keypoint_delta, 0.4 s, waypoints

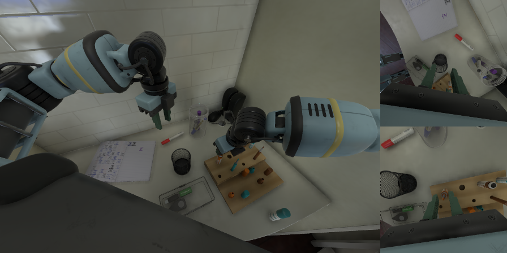R 128 439 266, -12 97 23, 90 1 43, 25. L -90 306 298, -1 100 -1, 52 1 85, 36. Base. Head 19 48. Camera 570, 0 74 67, 100 0 0

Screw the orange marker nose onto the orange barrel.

R515500445495500497504500501 L500500499453499507548500496 B500500500 E499500
